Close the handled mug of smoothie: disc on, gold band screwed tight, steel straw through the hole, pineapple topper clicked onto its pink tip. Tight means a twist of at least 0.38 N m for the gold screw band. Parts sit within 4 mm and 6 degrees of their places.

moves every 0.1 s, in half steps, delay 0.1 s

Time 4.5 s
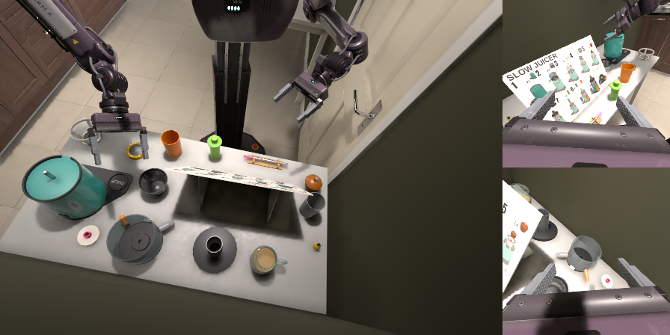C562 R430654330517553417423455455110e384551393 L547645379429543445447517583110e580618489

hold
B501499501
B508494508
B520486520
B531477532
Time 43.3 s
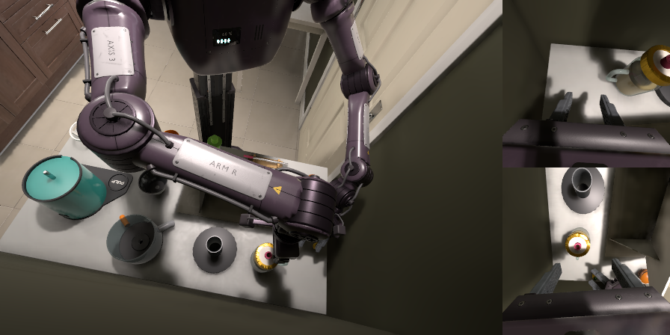C562 R536654280506600501497499600083e463574301 L573696281481582446403491521050e599620392

R506440602497424476461e444448493 L552516522523458487500
R499468613495420474500 L536522517514472492500
R496492616490416474500 L517522510507486494500
R493516612486414473500 L506512505503494497500
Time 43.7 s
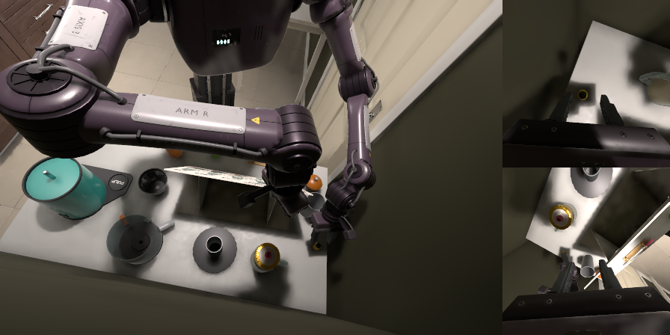C562 R537641301520598505444507582037e451562299 L584700285503591458401498490050e597621389

R487534608482414472500 L501502502
R482546605478414473500
R479556600474416476500e478528502
R477566594471418479500
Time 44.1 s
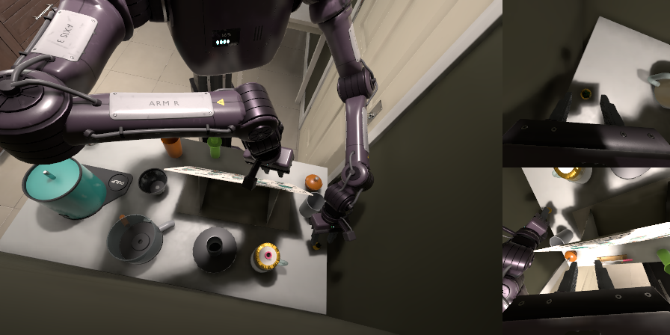C562 R535648325534593510409531528029e441568299 L585702286505591460401500487050e596621389

R475572588469418480500
R474576584470420482500
R473578579469424486500e516540504
R472582575469428486500e525540507
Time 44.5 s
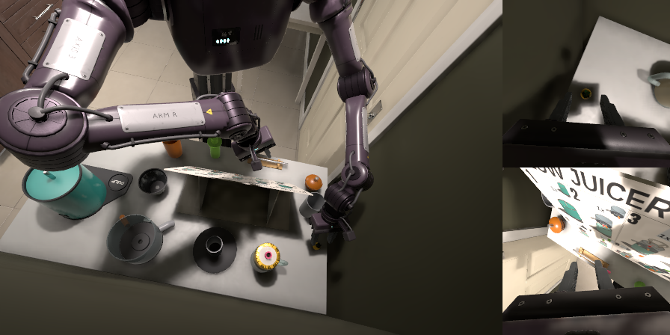C562 R530664345541590513418543462029e441577299 L585702286505591460401500487050e596621389

R473586572471432485500e526544509
R474588570471438487500e521560515
R477588565473444487500e495584526
R481584556480454487500e473592537
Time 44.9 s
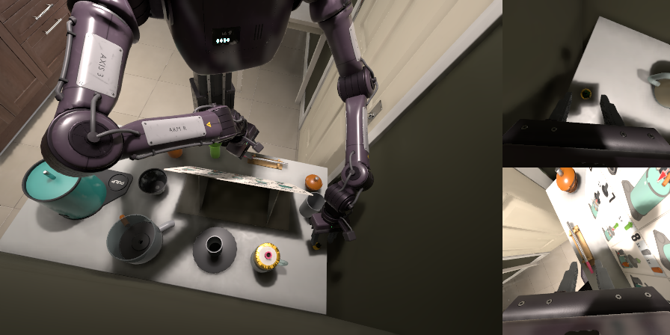C562 R524684361543589514454535418029e447588302 L585702286505591460401500487050e596620389

R484576544485464490500e466582541
R492556529490476493500e473560535
R500536515494488495500e480538524
R502516506
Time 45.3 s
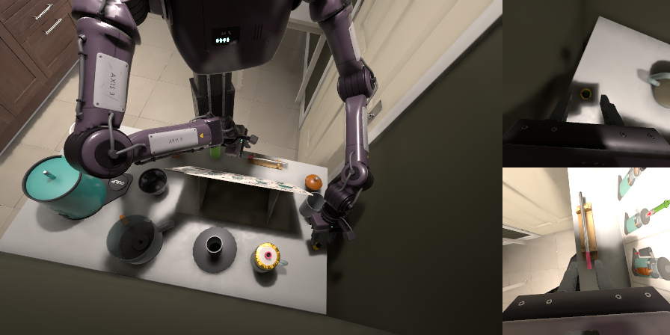C562 R521700372545588515481526405029e441605310 L585702286505591460401500487050e596620389

R501504502499500498500
hold
hold
hold
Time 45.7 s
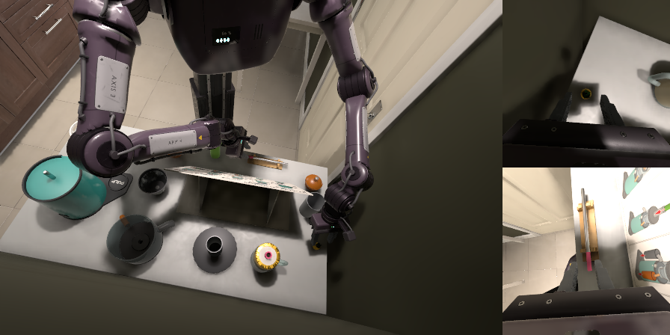C562 R521702372546588515483525405029e440608311 L585702286505591460401500487050e596620388

R498498501
L498498501
R499500498 L496498501
hold
hold
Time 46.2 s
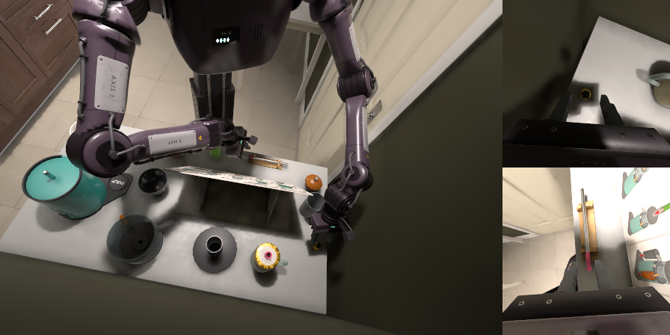C562 R521702372546588515483525405029e440608311 L585702286505591460401500487050e596620388

hold
R503508503 L500512500
R507520504 L501526496
R509528504 L500536494
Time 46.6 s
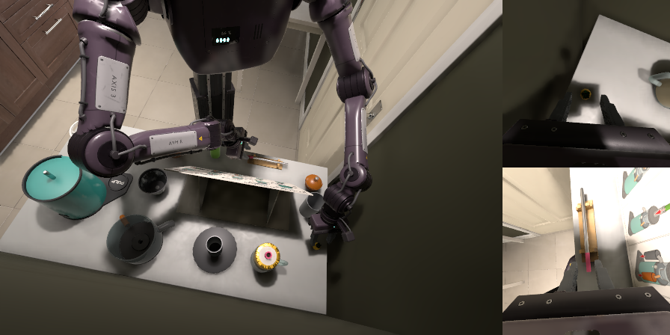C562 R522704372546588516483526405029e440608312 L585704285505591460401500487050e596621388

R511532503 L500542494
R509530504 L500538494
R507522502500498500500 L501528496
L500514500
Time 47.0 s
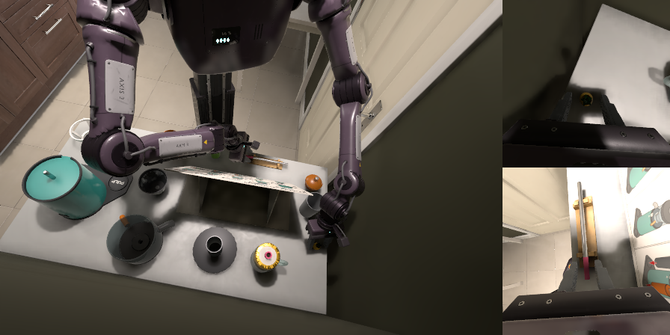C562 R524711372546588516483526405029e444612314 L586713283505591460401500487050e592621384

R499502502 L499502502
hold
R499500502500500500470 L499498502499500498460
L499498502499500498460
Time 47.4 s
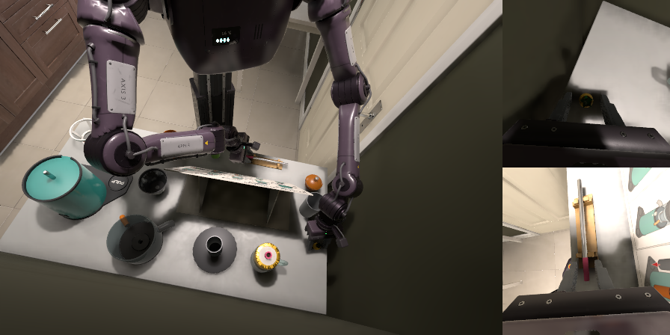C562 R524712372545588516484526405029e445612314 L586714283505591460401500487050e591622383

R500500500 L499500502500500500460
hold
L498498501500500500463
hold
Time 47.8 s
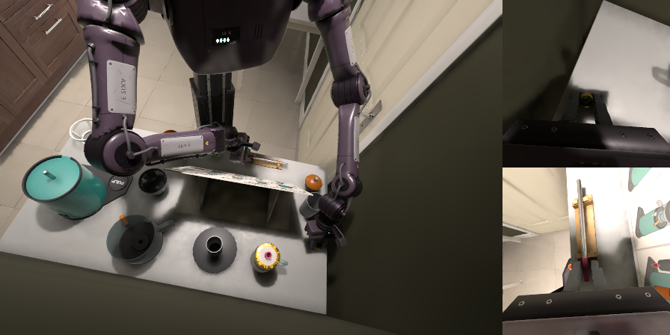C562 R525712372545588516484526405010e445612314 L586715283505591460401500487024e591622383

hold
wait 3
R498484501 L499484502
R500466500 L498468501
R506440492 L491448492500504500500
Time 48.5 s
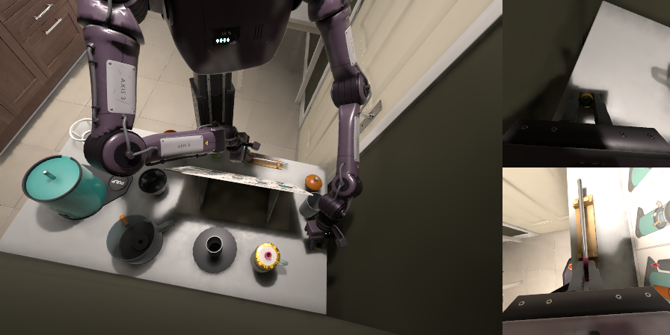C562 R525710372545588516484526405007e444612314 L585713283505591460401500487024e591621383

R512416482 L482432480500510500500
R517400472 L468424461500522500500
R521396465 L453422445500532500500e487476448
R522394460 L443422439500538500500e477470434
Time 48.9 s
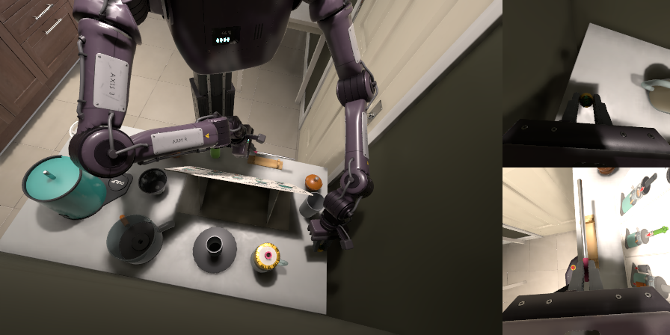C562 R527693368546588516484526405007e442604309 L582700279502591459400500496024e594618381

R521394458 L442424444500542500500e474462431
R519396459 L449422461500538500500
R518398460500504500500 L462424478500528500500
R518402460508520500500 L478442488500518500500
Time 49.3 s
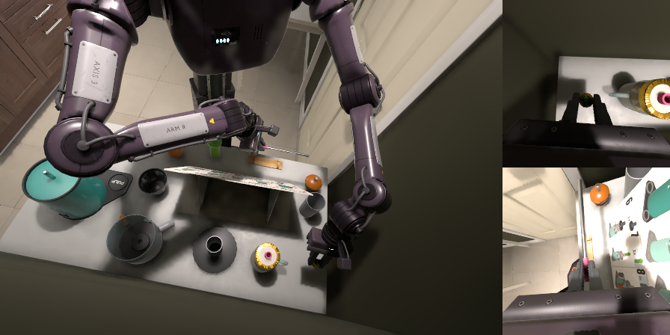C562 R532670359546587516484526405007e442591303 L570683266490591460403500526024e590611369

R517406458517540501500e486452487 L486464496501510502500
R513406451527562501500e477452492 L493482498
R509408445536578502500e470462496 L498494501
R504416443540582503500e469470501
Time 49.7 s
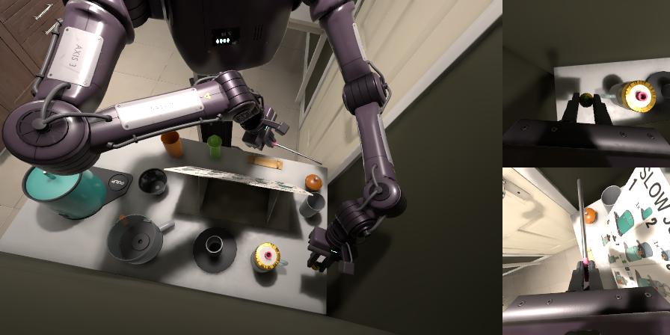C562 R536651350549586513463534413007e439580300 L566674264486591462406500535024e589607365

R502426441542584502500
R499438438544584500500
R495450433544584496500
R492464429543582492500
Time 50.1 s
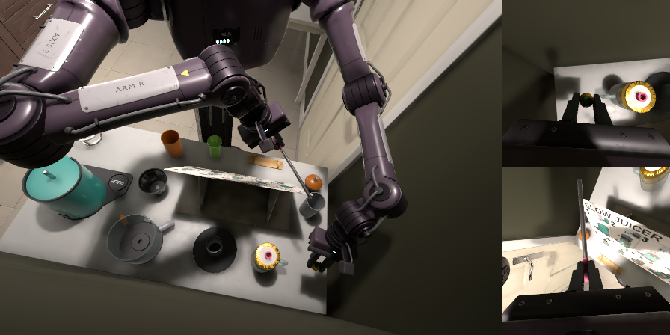C562 R536631334555583506420555475007e431575301 L566674264485591462406500535024e590608365

R491476426542580488500
R495488424543576482500
R497496424543572477500e444522529
R497502424542568471500e441522534
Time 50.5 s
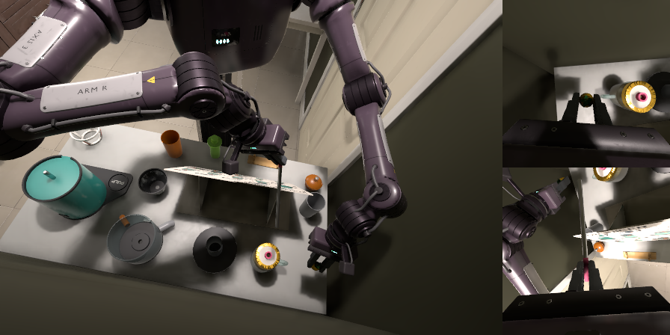C562 R535626317564577497431559543007e418577305 L566674264486591462406500535024e590608365

R499506423541566468500
R501512423542560465500
R503516422543556463500
R503520416547554460500
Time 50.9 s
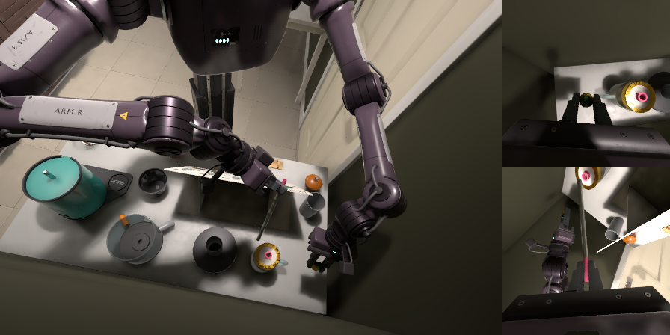C562 R535627300576563485478547585007e407583312 L566674264486591462406500535024e589607365

R504522413546548458500
R505524417540538464500
R507522429534528474500e516526499
R507516450524520483500e517518495
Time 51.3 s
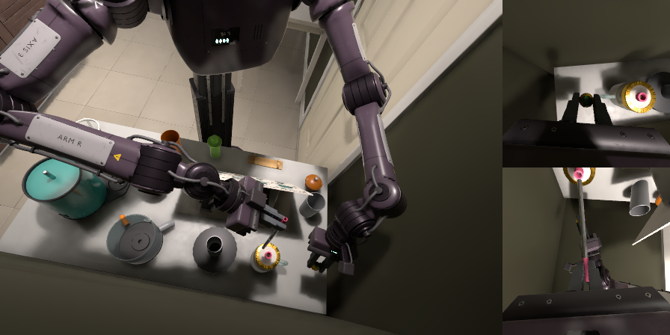C562 R535633280585546475521514597007e403591318 L566674264486591462406500535024e589607365

R506510471512510490500e515512494
R503504489505504496500
hold
hold
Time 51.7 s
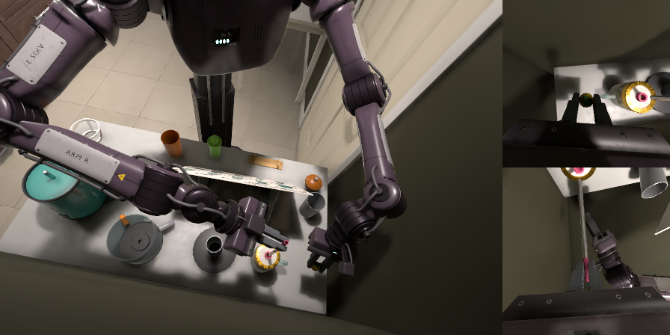C562 R536636272586542472531500595007e406593317 L566674264486591462406500535024e590608365

hold
hold
hold
R502498506
R504498505 L501496504
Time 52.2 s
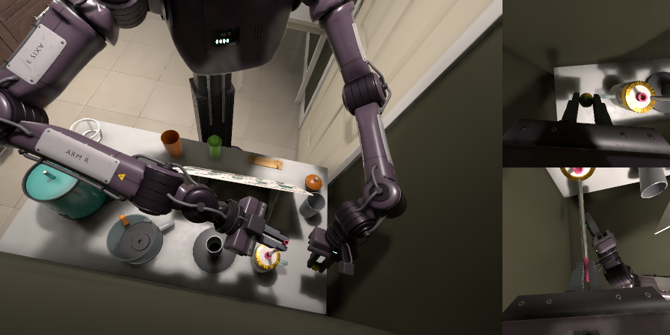C562 R536635272586542472531500595007e406593317 L566674264486591462406500535024e590607365

hold
L501498504
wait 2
R499510502
R501524502
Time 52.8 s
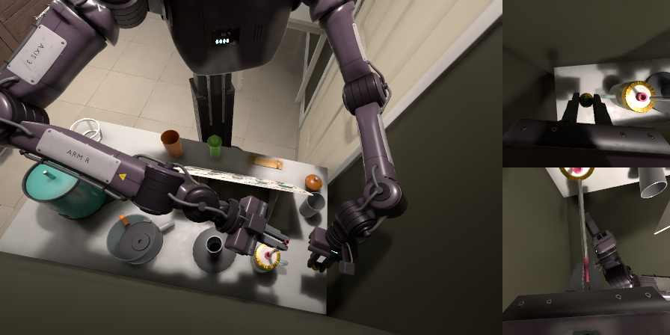C562 R537635272586542472531500595007e406593317 L567674264486591462406500535024e590607365

R501528502
R501526502
R499526502
R499528502
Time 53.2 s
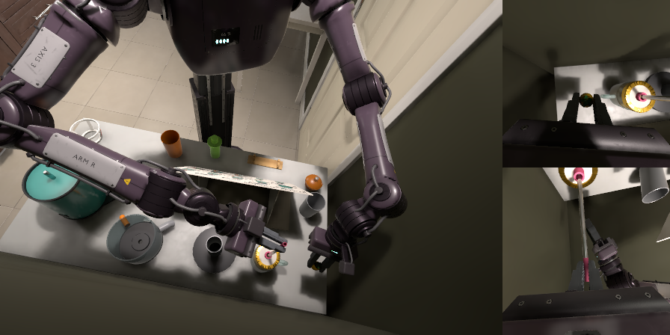C562 R537641272586542472531500595007e407596317 L566674264486591462406500535024e590607365

R501536502
R501548504
R501560502
R501568502
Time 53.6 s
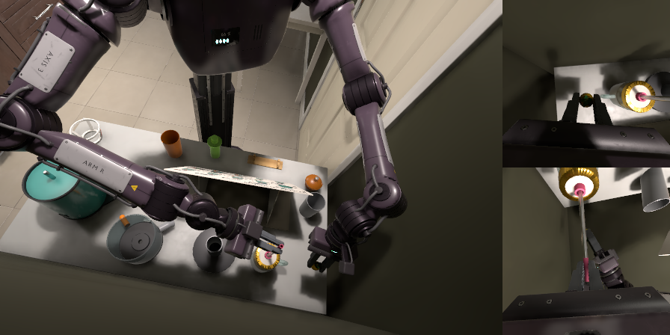C562 R537650272586542472531500595007e408599318 L566674264486591462406500535024e590607365

R499572504e526528503
R499570504e525526501
R501556502e523524502
R501540502e520520503
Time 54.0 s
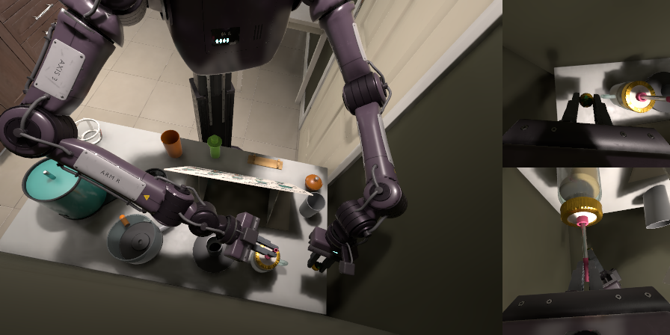C562 R537666272586542472531500595007e413605319 L566674264486591462406500535024e590607365

R499526502e515512502
R499518502e513510501
R501510504e510506499
Re508502498
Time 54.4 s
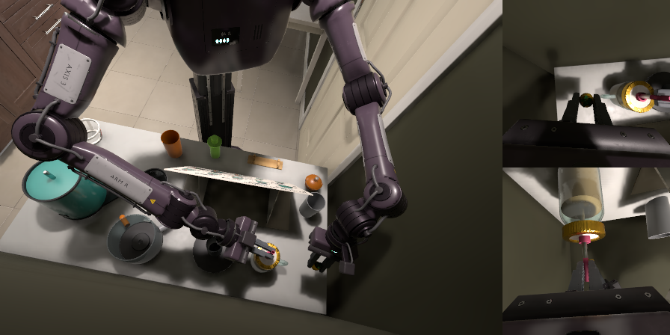C562 R536673272586542472531500595007e415608320 L567674264486591462406500535024e590607365

hold
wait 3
R498496501
hold
hold
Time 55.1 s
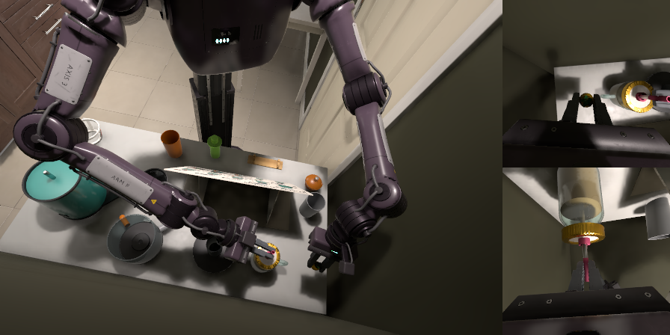C562 R537674272586542472531500595007e415608320 L566674264486591462406500535024e590607365

hold
R501500502499500498525
hold
R501498502
hold
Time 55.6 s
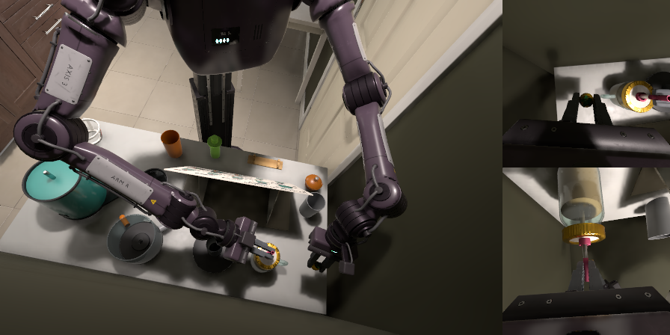C562 R536674272586542472531499595010e415608320 L566674264486591462406500535024e590607365

hold
hold
R493498506 L496494507
R484496509 L489488513
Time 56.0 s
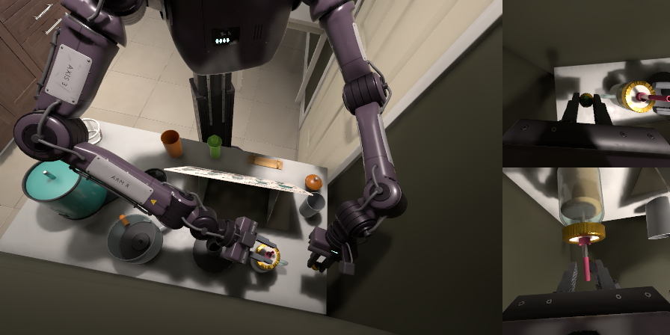C562 R536674272586542472531500595032e415608320 L566674264486591462406500535024e590607365

R470494511499502502500 L474478524499498498500
R456490515 L457466537500496500500
R448482513499506504500 L446460545500496500500
R447468503498512509500 L442460546500496500500
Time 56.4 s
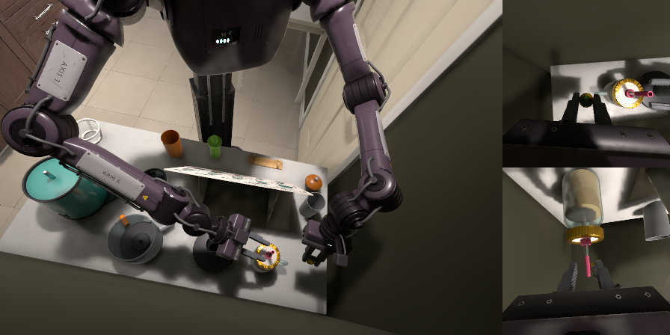C562 R530672274586543471532500595032e410606322 L561670269487591461406500533024e591609368

R449456490496518514500 L451468539
R455448480494522516500 L468480528
R462444476494522516500 L484490515
R468448476494518516500
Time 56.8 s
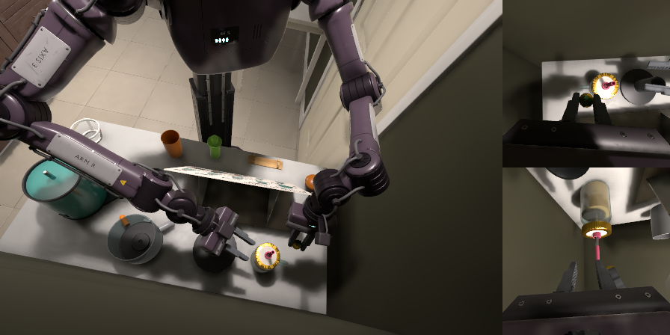C562 R518663272577549459544506590032e400598325 L550663277488591461405501531024e591612371

R476456482497514511500 L499498504
R485468490498508507500
R493480498499504504500 L501498504
R499492502
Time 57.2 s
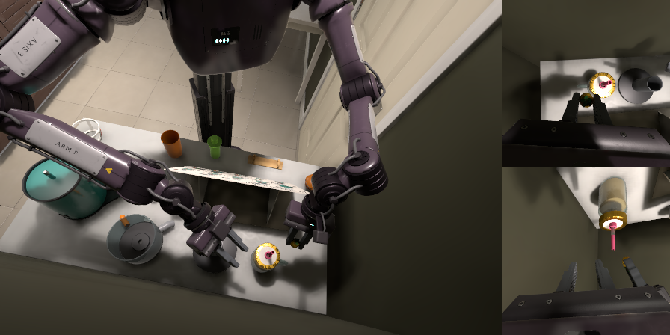C562 R513654267567554450552513584032e396593325 L549663277487591461405500531024e591612371

hold
hold
hold
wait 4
L487498498
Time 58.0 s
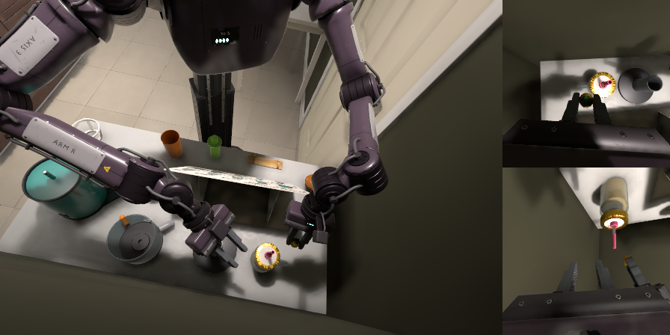C562 R512653267566555449553513584032e396592325 L549663277487591461405500531024e591612371

L471498492
L452500485
L440504480e455502467
Re504496493 L449508483
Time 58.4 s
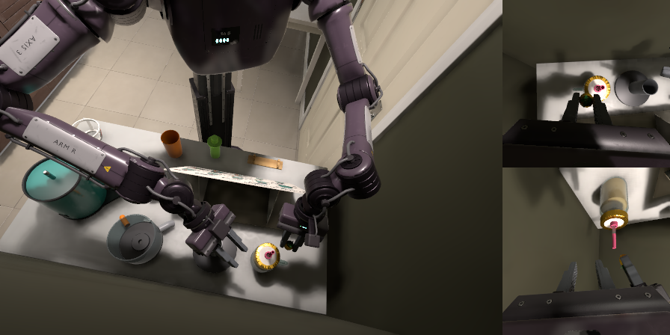C562 R512653267566555449553514584032e396593325 L543663275487591461405500531024e587612367

L469512492
L487516499
L501518504
L503516503500500500500
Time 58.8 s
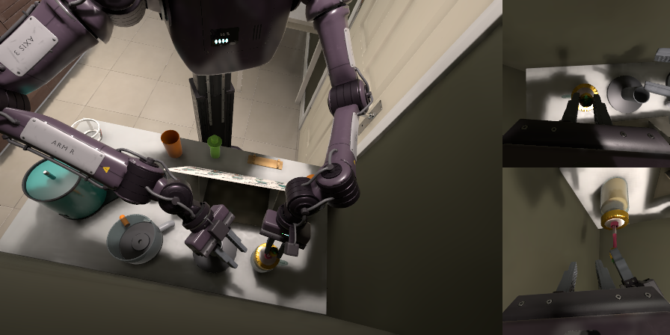C562 R512653267566555449553513584032e396592324 L535666272488591461405500531024e582613364

L501516504502500499500
L499514502
L501516504502500499500
hold
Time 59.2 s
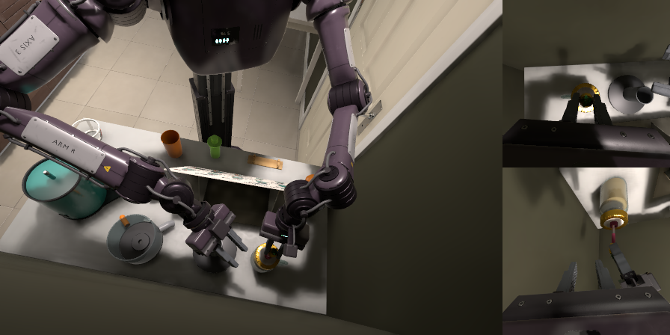C562 R512653267566555449553514584032e396592324 L535668272488591461405500531024e581613364

hold
L504506505
L504498505
L501488504500500500500
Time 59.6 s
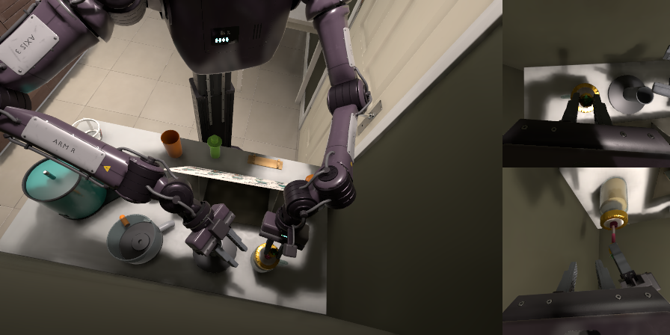C562 R512653267566555449553514584032e396592324 L535669272488591461405500531024e581613364

L501482504
L501484504
hold
hold
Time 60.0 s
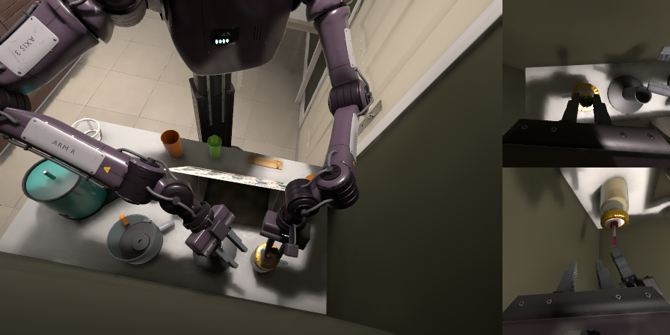C562 R512653267566555449553513584032e396592324 L535667272488592462405500531024e582612364

hold
L501502504
L501506504
L501508504
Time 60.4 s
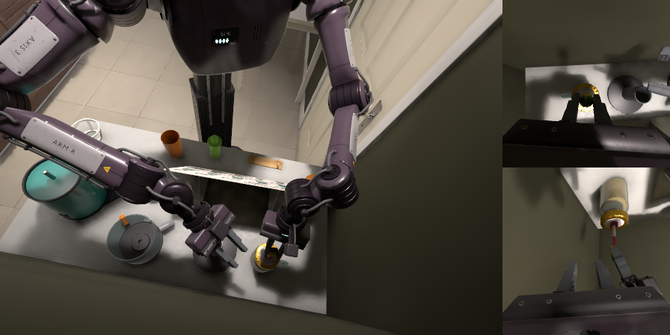C562 R512653267566555449553513584032e396592324 L535667272488592462405500531024e582612364

L501508504498500501521
hold
hold
hold
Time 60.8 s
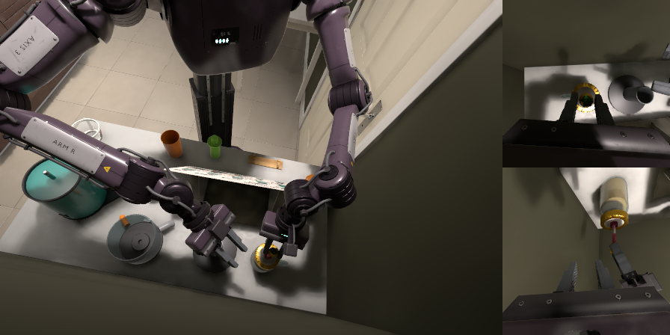C562 R512653267566555449553513584032e396592324 L535668272488591461405500531036e582613365

hold
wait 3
L504498515
L510496528
L514494542
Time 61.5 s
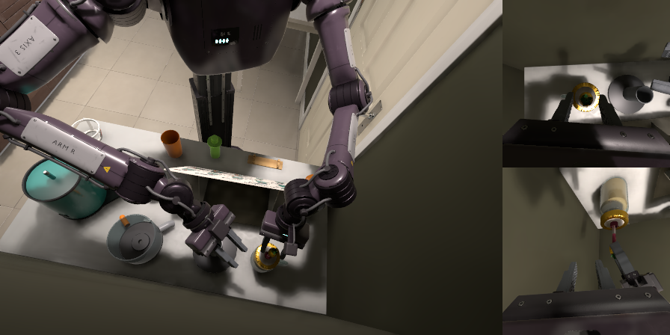C562 R512653267566555449553513584032e396592324 L536668273488591461405500531045e583613366

L516488549
L507472540493500504500
L494454523484502509500e522512533
L484442511479502512500e521514536
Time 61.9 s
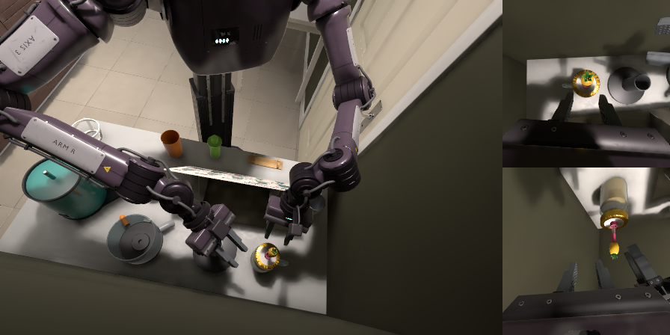C562 R512653267566555449553513584032e396592324 L538665282486590459405500531045e588616373

L480434504473502516500e522512540
L476432503470502517500
L475436507470504517500
L479438512473504514500
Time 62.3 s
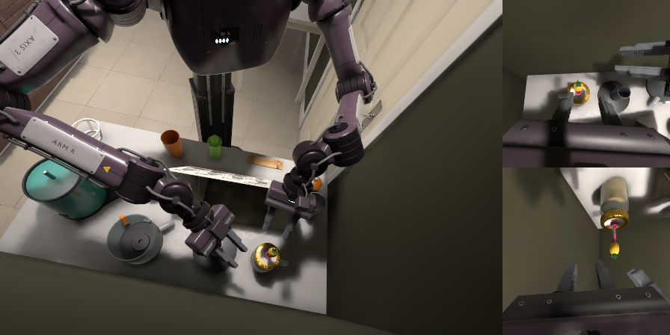C562 R512653267566555449553513584032e396592324 L533651283476578442406496533045e593619382

L482440516477502513500
L487454512482502509500
L492470509489502505500
L495486506497500503500
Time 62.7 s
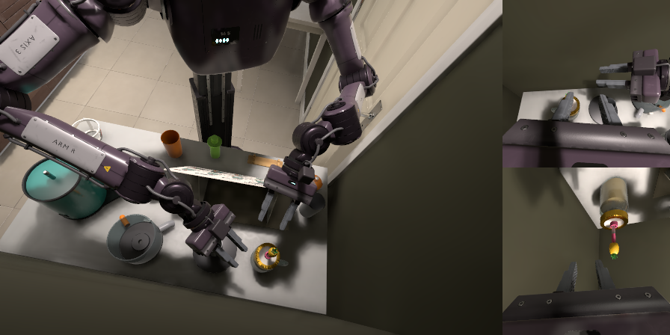C562 R512653267566555449553514584032e396592324 L529639285469564430407493536045e598620390

hold
hold
hold
R501498504
